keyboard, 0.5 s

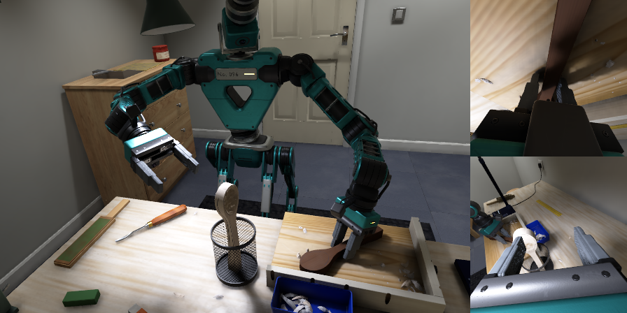R -147 320 541, 67 37 -64, -69 0 -72, 83. L 225 573 561, -24 96 -12, 44 0 -90, 33. Camera 608, -4 47 88, 100 8 0

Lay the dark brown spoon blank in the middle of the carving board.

L> d2 r8 w2 z9
